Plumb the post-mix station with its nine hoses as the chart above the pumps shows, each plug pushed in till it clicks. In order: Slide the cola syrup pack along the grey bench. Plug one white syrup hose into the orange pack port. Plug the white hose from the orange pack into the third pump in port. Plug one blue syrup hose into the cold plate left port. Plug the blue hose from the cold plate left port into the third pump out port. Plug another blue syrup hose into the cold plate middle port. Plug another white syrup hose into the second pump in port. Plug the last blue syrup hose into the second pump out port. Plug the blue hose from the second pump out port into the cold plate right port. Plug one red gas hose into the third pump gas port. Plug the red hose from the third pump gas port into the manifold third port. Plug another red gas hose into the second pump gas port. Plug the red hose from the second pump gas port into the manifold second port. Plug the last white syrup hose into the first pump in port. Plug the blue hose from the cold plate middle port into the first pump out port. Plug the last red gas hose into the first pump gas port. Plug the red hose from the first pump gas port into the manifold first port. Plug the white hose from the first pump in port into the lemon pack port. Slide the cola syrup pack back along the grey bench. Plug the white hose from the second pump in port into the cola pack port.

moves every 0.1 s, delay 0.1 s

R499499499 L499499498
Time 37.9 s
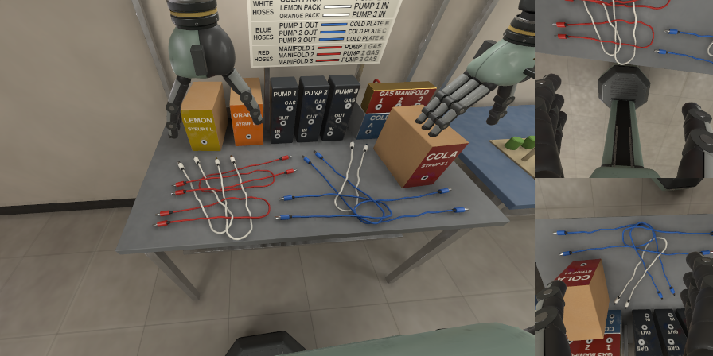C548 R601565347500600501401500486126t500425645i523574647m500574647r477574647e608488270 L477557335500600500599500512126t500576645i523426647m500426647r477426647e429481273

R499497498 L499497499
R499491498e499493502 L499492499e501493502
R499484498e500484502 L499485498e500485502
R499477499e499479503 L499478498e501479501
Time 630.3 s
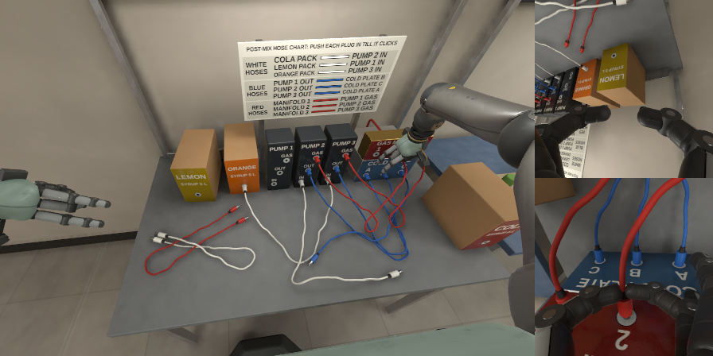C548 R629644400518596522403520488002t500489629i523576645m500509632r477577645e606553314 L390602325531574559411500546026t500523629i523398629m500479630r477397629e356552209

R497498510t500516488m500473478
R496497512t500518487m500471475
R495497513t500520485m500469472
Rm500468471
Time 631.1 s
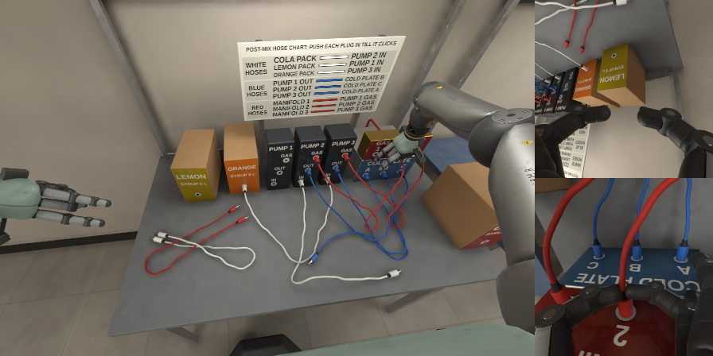C548 R629645403518596522403521488002t500489628i523578645m500508631r477578645e600555318 L390602326531574559411500546026t500523629i523398629m500479630r477397629e356552210

R499497497
hold
R498497501
hold
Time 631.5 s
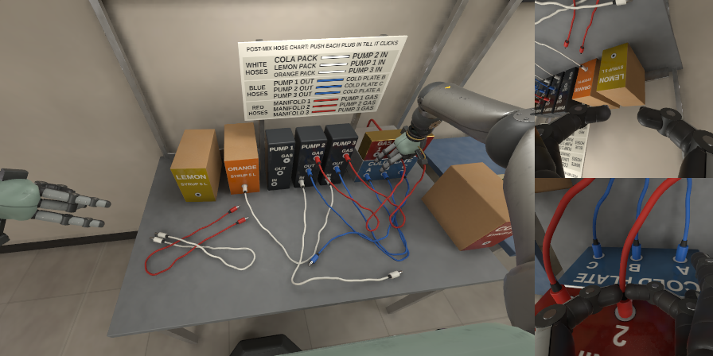C548 R629645402517596523403521488001t500489628i523578645m500508631r477578645e603554315 L390602325531574559411500546026t500523629i523398629m500479630r477397629e356552208

hold
hold
R499499501
R500500501500500500500t500513490i500507497m500477481r500506497
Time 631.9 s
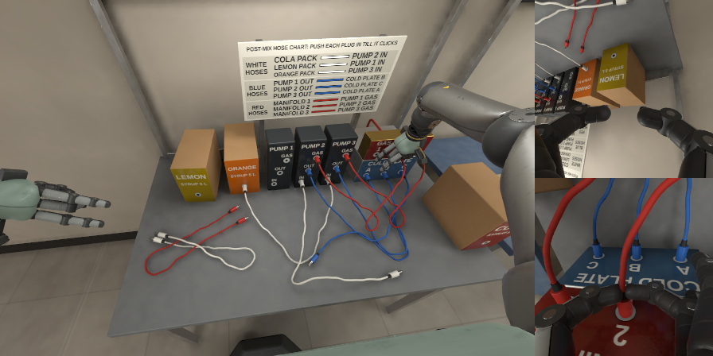C548 R629645402517596523403520488001t500489628i523578645m500508631r477578645e602554316 L390602325531574559411500546026t500523629i523398629m500479630r477397629e356552209

Rt500500498i500516491m500495494r500517490
Rt500490500i500519489m500510499r500518489
Rt500488501i500515490m500513500
R500498499t500488501i500511491m500514500r500512491
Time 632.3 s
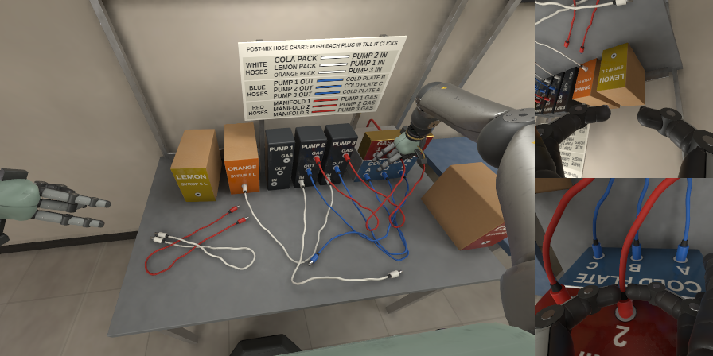C548 R629645403517596522403520488006t500487628i523591639m500510630r477591638e601555316 L390602325531574559411500546026t500523629i523398629m500479630r477397629e356552209

R500493492t500493501i500507494m500507501
R499487487t500498500m500502500
R499482483m500499500
R499480481
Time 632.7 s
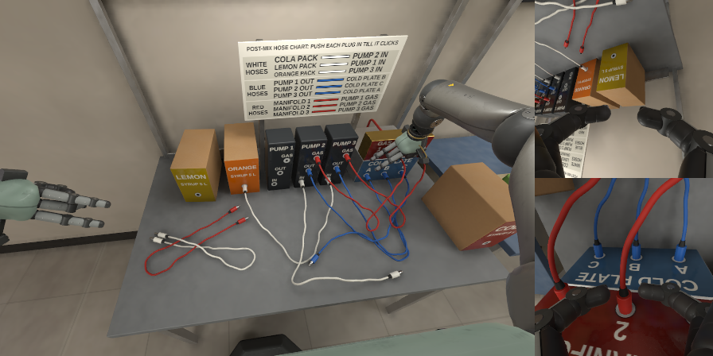C548 R629642400518596523403521488027t500477629i523602630m500522631r477602630e606552313 L390602325531574559411500546026t500523629i523398629m500479630r477397629e356552208

R499483484
R498488489
R499493494
hold
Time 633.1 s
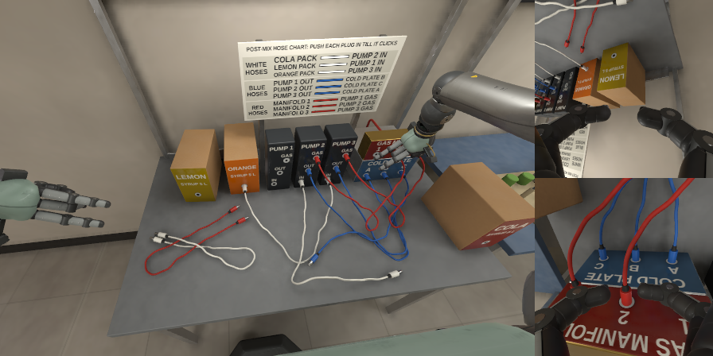C548 R628636395517596523403520488026t500478629i523602629m500521631r477602629e614546307 L390602325531574559411500546026t500523629i523398629m500479630r477397629e356552209

hold
hold
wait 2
R500499498
R501499497
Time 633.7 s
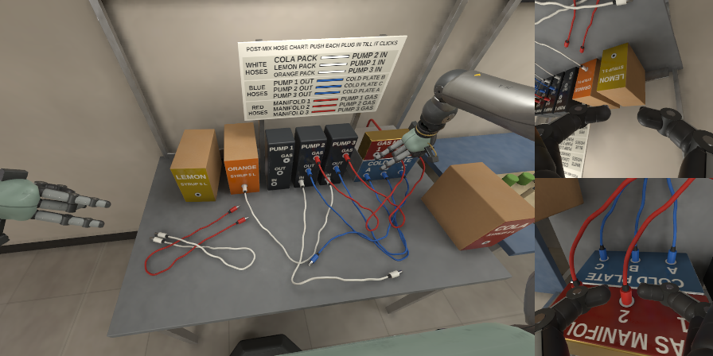C548 R628635394517596522403520488026t500478629i523602629m500521631r477602629e614546307 L390602325531574559411500546026t500523629i523398629m500479630r477397629e356552208

hold
hold
hold
R497489491501499500500 L500506504498496500500
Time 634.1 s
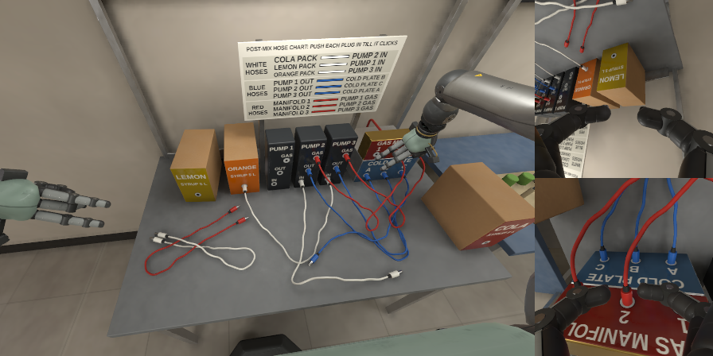C548 R628635394517596522403520488026t500478629i523602629m500521631r477602629e615546306 L390602325531574559411500546026t500523629i523398629m500479630r477397629e356552208

R493480482502498501500 L499514510496491500500
R486475474504494503500 L500520513495486499500
R479476471506489505500e533492460 L502523514494484499500
R474479470508487506500 L504524513494482499500
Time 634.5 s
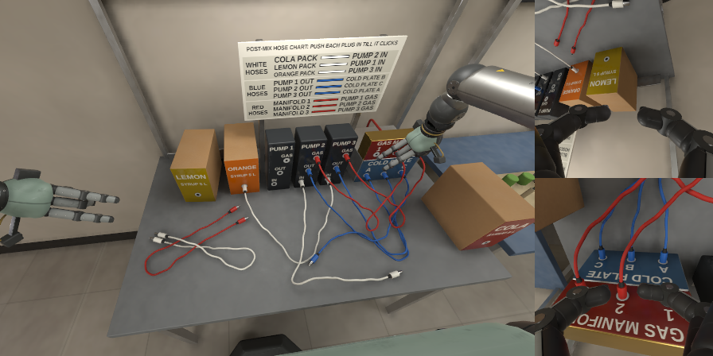C548 R625628387515595526403519484026t500478629i523602629m500521631r477602629e624543297 L390608329525577559406503535026t500523629i523398629m500479630r477397629e355552214

R471482471509486507500 L505525512495482499500
R470481470509485508500 L506525511495481500500
R470480469508486509500 L507524509495481500500
R470480469508486509500 L508523507496481499500
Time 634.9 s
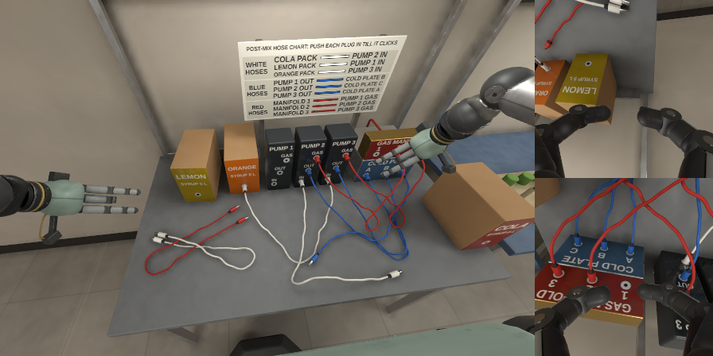C548 R612619375499592540407514467026t500478629i523602629m500521631r477602629e637545278 L391619335510582556401507508026t500523629i523398629m500479630r477397629e354553227

R470481470508486509500 L509523505497481499500
R469481470507486510500 L511521503497482499500
R469480470507485510500 L512521502497482499500
R470481471506486510500 L511520502497481499500e508504537
